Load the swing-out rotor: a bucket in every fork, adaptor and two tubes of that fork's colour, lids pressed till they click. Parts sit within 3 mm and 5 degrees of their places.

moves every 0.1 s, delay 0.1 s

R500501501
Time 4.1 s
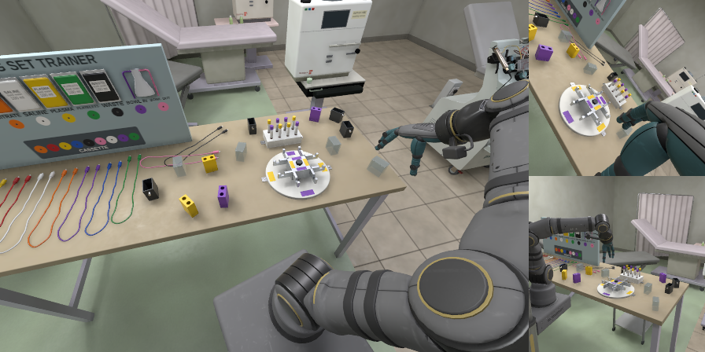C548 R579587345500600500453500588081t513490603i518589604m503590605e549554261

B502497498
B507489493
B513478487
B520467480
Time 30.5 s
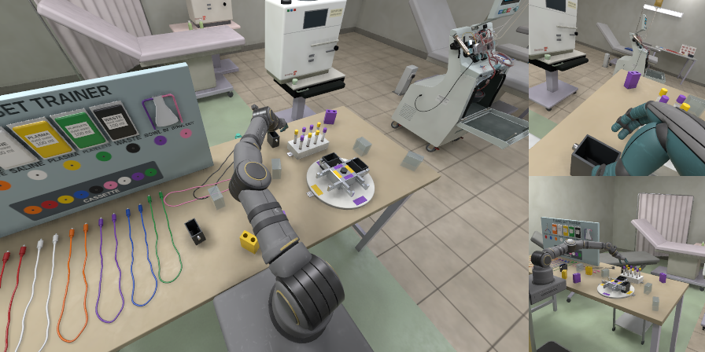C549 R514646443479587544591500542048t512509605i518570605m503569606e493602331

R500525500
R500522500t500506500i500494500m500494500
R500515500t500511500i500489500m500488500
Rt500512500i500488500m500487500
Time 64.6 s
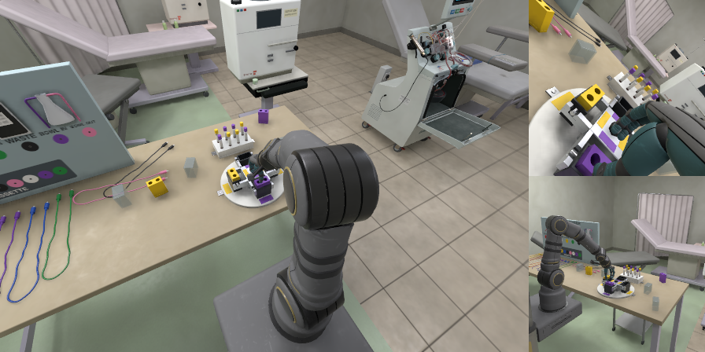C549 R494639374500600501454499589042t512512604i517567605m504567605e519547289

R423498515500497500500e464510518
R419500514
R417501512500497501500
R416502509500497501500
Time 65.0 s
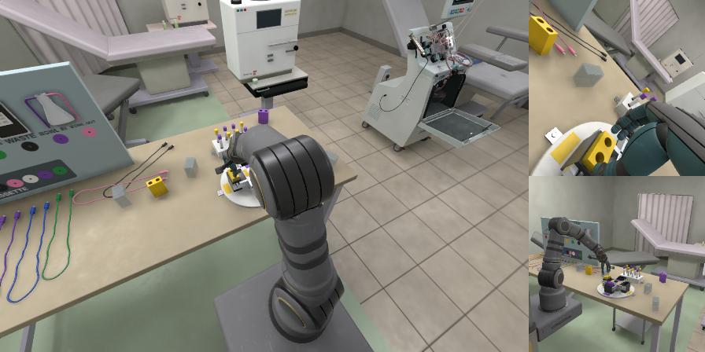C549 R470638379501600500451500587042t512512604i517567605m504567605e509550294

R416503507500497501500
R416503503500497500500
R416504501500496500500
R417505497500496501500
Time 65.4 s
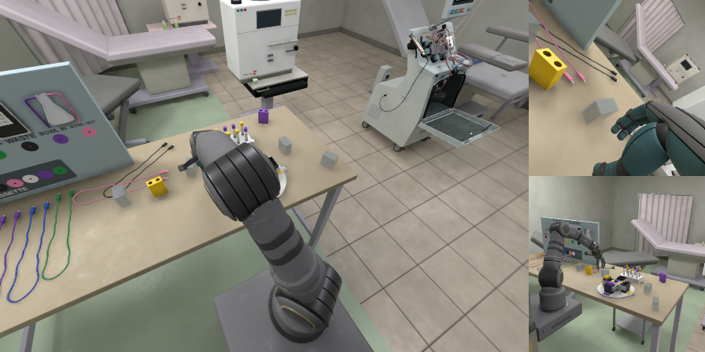C549 R439638381501600500448500585042t512512604i517567605m504567605e490559298

R418506494500496501500
R419507490500496501500
R422508486500496501500
R435508486
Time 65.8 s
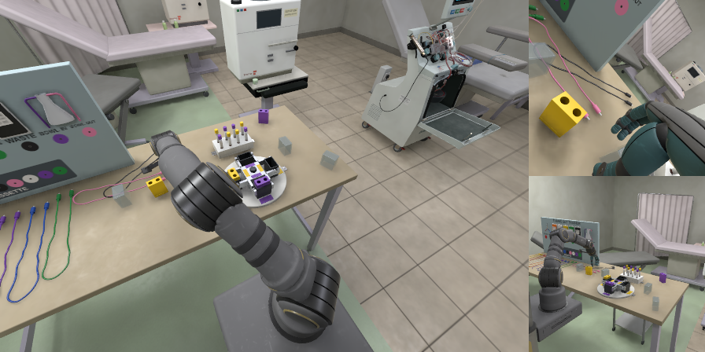C549 R416640380501600500445501583042t512512604i517567605m504567605e480568300

R450508487500498501500
R470506491
R485504495
R495502499
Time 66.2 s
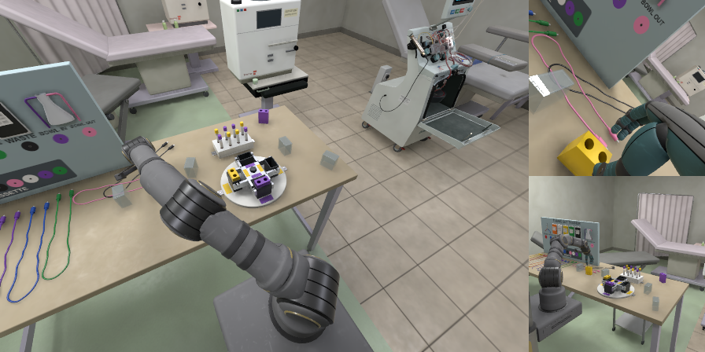C549 R400642375500600499443501582042t512512604i517567605m504567605e471580301

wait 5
R501501501
hold
hold
hold
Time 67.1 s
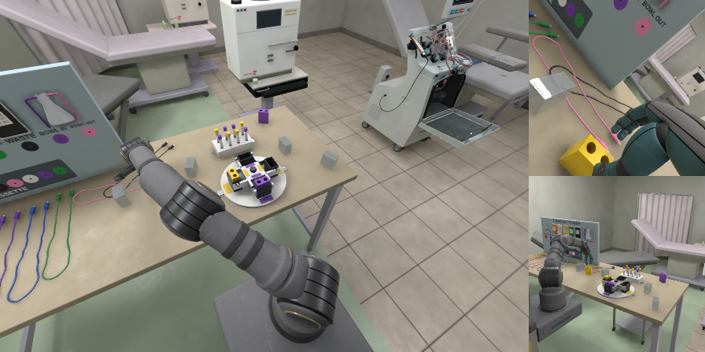C549 R400642376500600500443500582042t512512604i517567605m504567605e471580301

R501509500501499500500
R502516499
R502523499
R502523500t500503500i500497500m500498500
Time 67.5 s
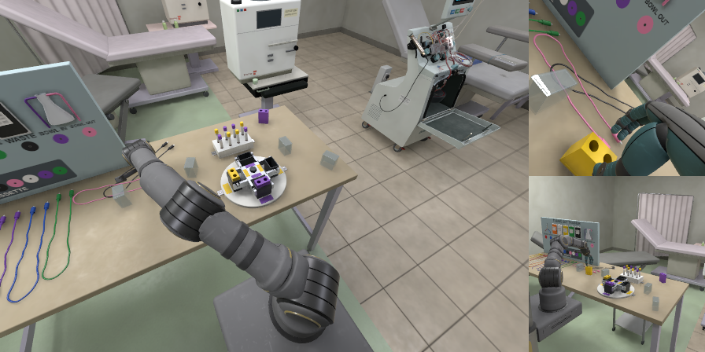C549 R400645376500600500442500582042t512512604i517567605m504567605e471580301

R501517500t500508500i500492500m500492500
R501510500t500512500i500488500m500488500
R500505500t500511500i500488500m500488500
Rt500501500i500499500m499500500
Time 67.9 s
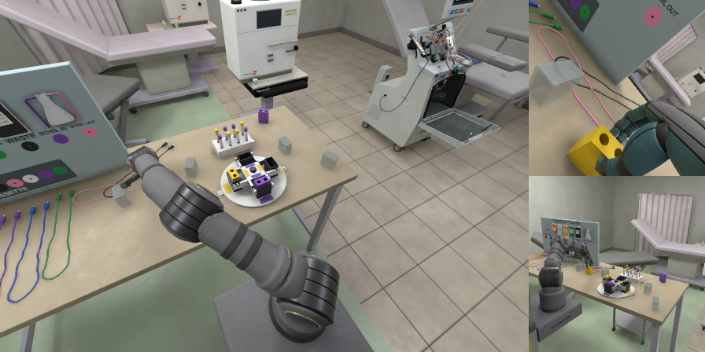C549 R400650375500600501442500582025t512520605i517557606m504558605e470582301

Rt501506498i500497499m500500499
Rt501513496i500494497m500499498
Rt502516495i500491497m500496498
Rt501514497
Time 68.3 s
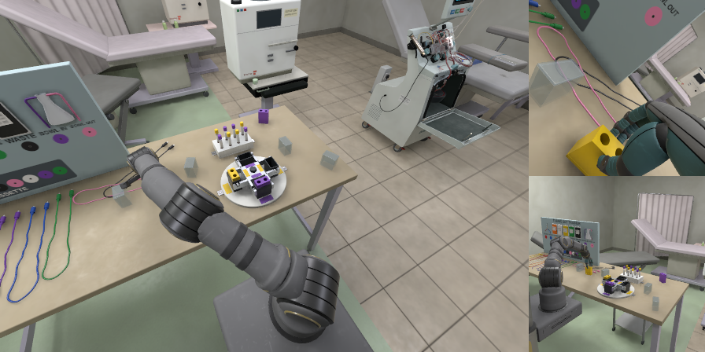C549 R400650375500600500442500582024t513522604i518558605m504558605e470582301

R501495500t501514497i500489498m500494499
R503484501500501500500
R511472503500505500500
R524462506500511500500
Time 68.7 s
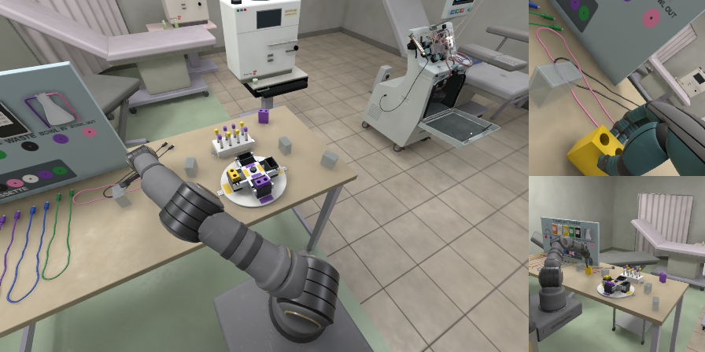C549 R400648376500600500443500582023t512521604i518557605m503558605e470581301

R541460509500518500500e510473480
R556462512500525500500
R567468515500530500500
R573474517500533500500
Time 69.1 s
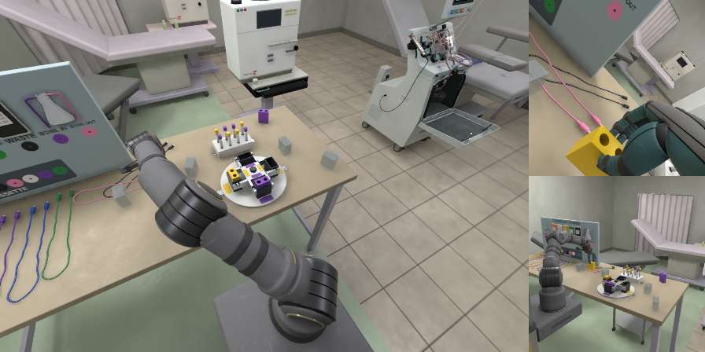C549 R416634379500600501464499593023t512521604i518557605m503557605e474571294

R575480518500534499500t502515495i499491497
R577484518500535499500
R577486518500535499500
R578488517500536500500
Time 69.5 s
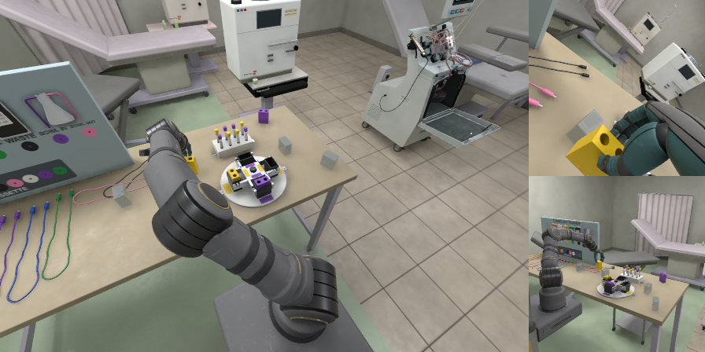C549 R437628384500600500496500600023t513522604i518557605m503557605e476567290

R578490517500536500500
R579492518500536500500
R579494518499536499500e497506510
R579496518499535499500
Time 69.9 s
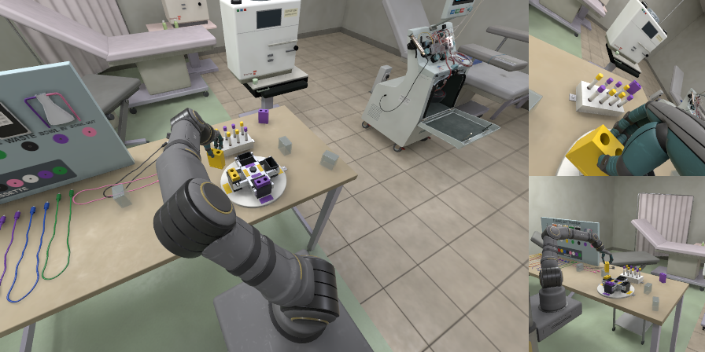C549 R462624389500600500535500594023t513522604i518557605m503557605e478565289

R578498518500535499500
R578501518500535500500
R577506518500535500500
R574512517500534500500
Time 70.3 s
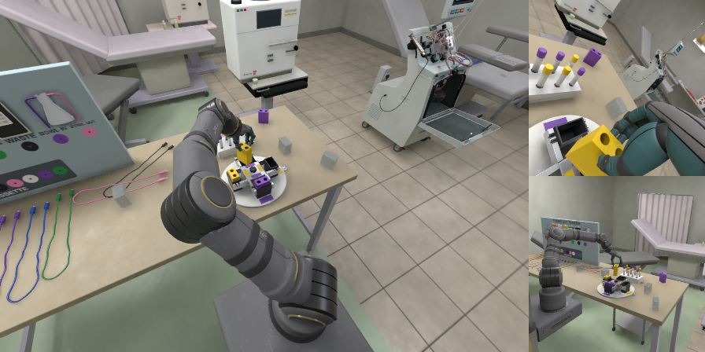C549 R487624395500600500568500573023t513522604i518557605m503557605e477568295

R564516514500529499500
R549518511500522499500
R531516507500514500500
hold
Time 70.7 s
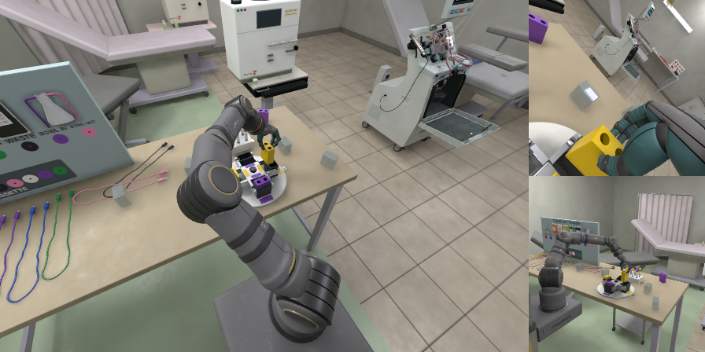C549 R507628399500600500587500548023t513522604i518557605m503557605e478573305

hold
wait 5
R500502500
hold
hold
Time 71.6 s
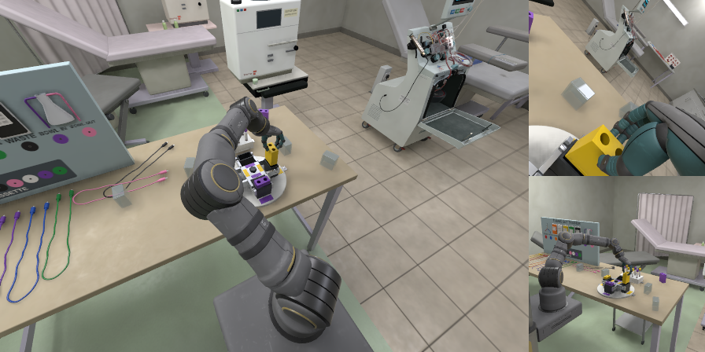C549 R509630400500600500589500545023t513522604i518557605m503557605e479575308

R500506499501500498500
R500513498501500497500
R499525498501500497500
R500534499
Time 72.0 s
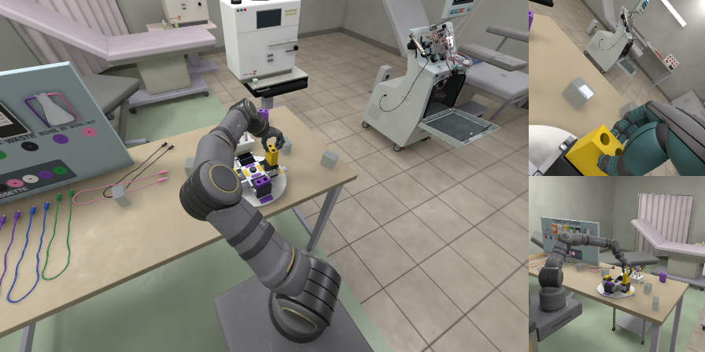C549 R509631400501600500589499545023t513522604i518557605m503557605e478575308

R500538499
R501537500t501511498i500492498m500496499
R501527500t500504499i500497499m500499499
R500516500t500499500i500501500m500501500
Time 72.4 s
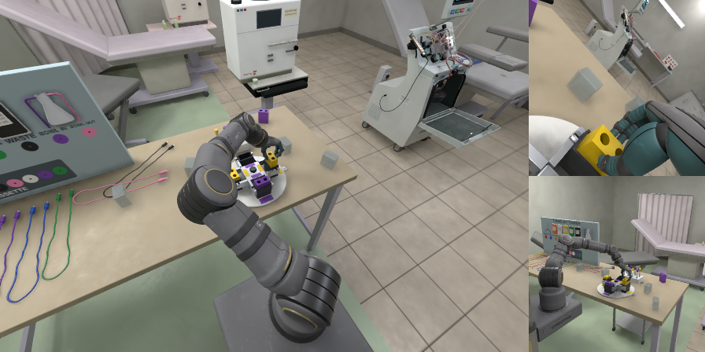C549 R509644399503600501589497545024t513521604i518557605m503557605e475580309

R500507500t500499500i500502500m500502500
Rt500499500i500502500m500502500
Rt500498500i500502500m500503500
Rt500494500i500506500m500505500
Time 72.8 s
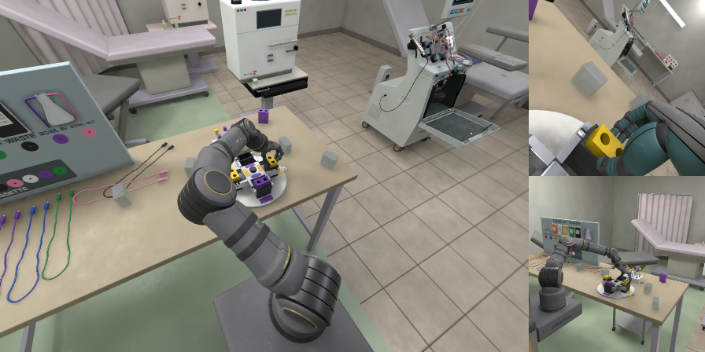C549 R509646399503600501589497545027t513520604i518559605m503559605e475581309

Rt500493500i500507500m500507500
Rt500494500
hold
hold
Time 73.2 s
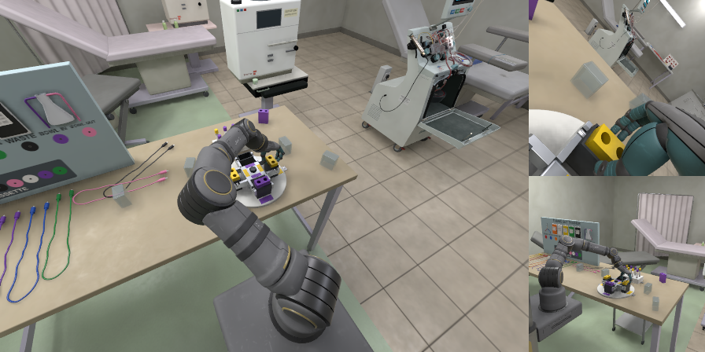C549 R509646399503600501589497545040t512514604i518566605m503566605e475581309

R500491500i500501500
R499483502500499500500i500500501
R494480508500494500500i500500501
R488484517500486499500i500499500e504496502
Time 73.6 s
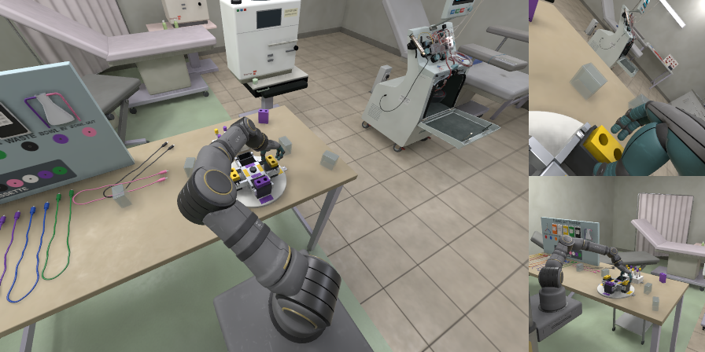C549 R509644399503600501589497545042t512512604i518567605m503567605e475580309

R478491530501476499500
R470496540501467499500i500500499
R465499546502462499500
R465500547502461499500
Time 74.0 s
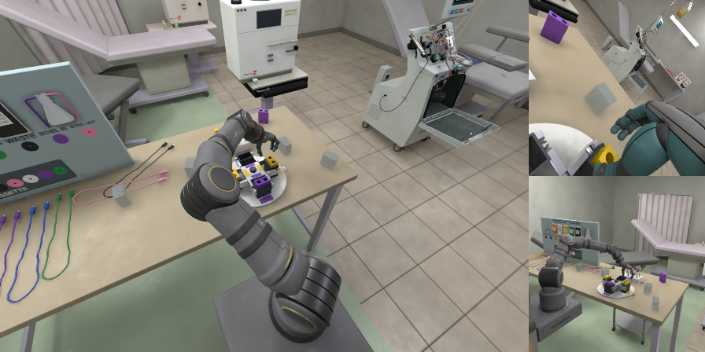C549 R503640407503600502578496563042t512512604i518566605m503567605e477579311

R470501540502467500500
R477501531501474500500
R486501518501484501500
R493500509
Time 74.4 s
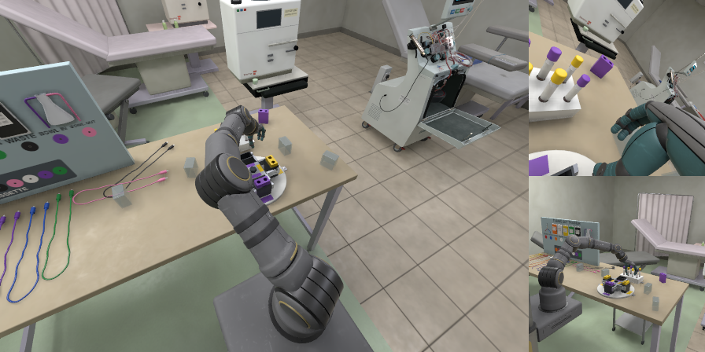C549 R493640420503600504548495587042t512512604i518567605m503567605e483579317

hold
hold
hold
hold
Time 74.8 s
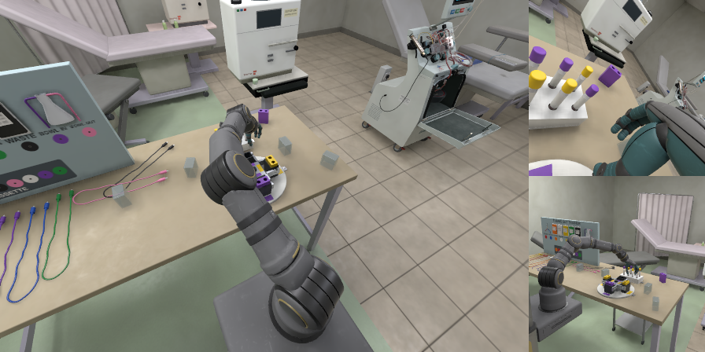C549 R491639423502600505542495591042t512512604i518567605m503567605e484579319

B502498500
B508491500
B517480500
B526470501
B533461501
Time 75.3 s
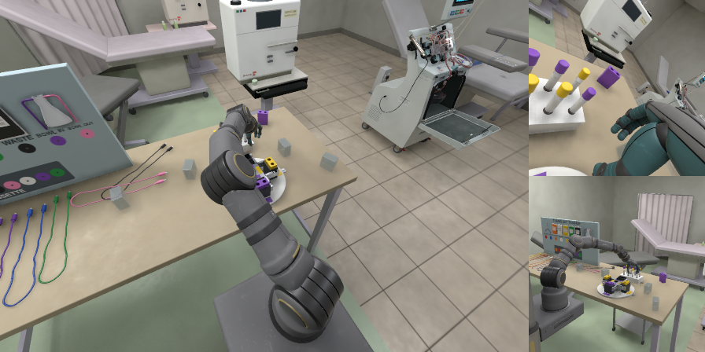C549 R488640425502600505542495591042t512512604i518567605m503567605e482580324

B538456501
R501502501 B542452501
B543451501
B541452501
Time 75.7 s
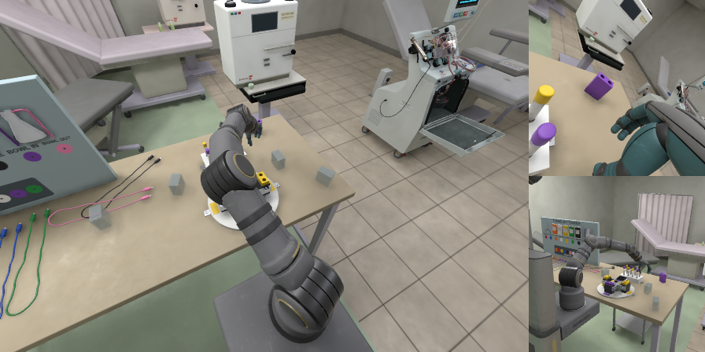C549 R491643427502600505542495591042t512512604i518567605m503567605e486582326

B537456500
B532463500
B526471500
B517481501
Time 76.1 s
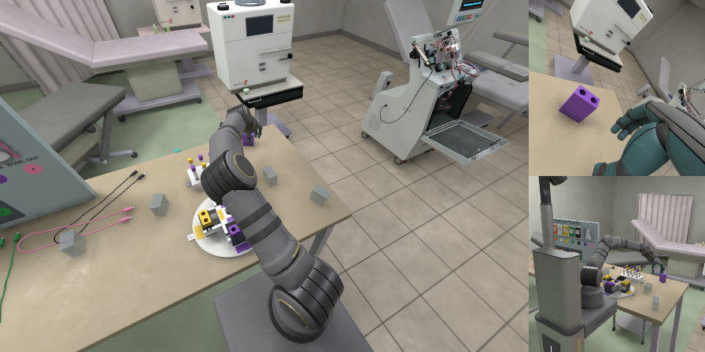C549 R493642425502600505541495591042t512512604i518567605m503567605e488581321

B508491501
hold
hold
hold
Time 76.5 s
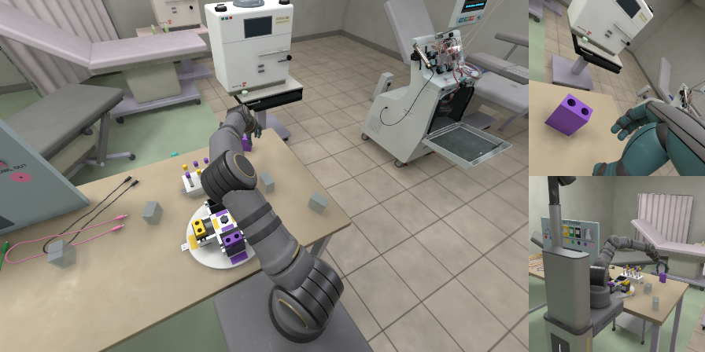C549 R484641422502600505542495591042t512512604i518567605m503567605e477581317

hold
R494502509500493500500
R488504518500486500500
R479507532501475500500
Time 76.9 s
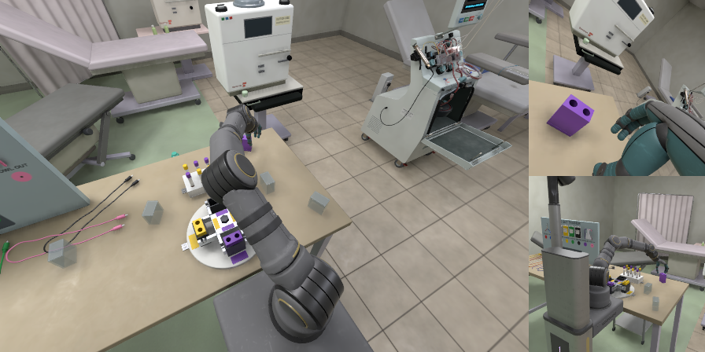C549 R489638425502600505537495593042t512512604i518567605m503567605e484578321

R473508541501469500500
R474507540502470500500
R480505533502475501500
R488503520502484501500
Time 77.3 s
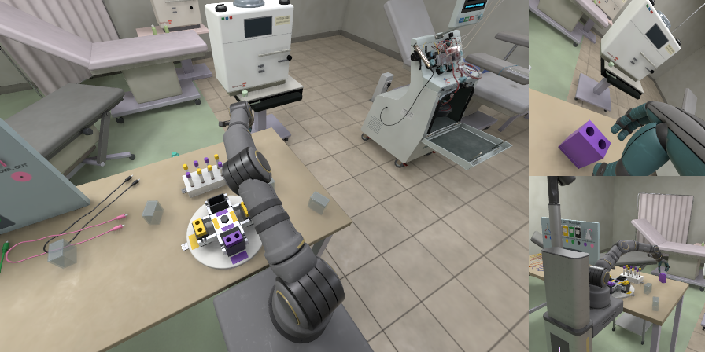C549 R482640436501600506510494599042t512512604i518567605m503567605e491584328

hold
hold
hold
hold
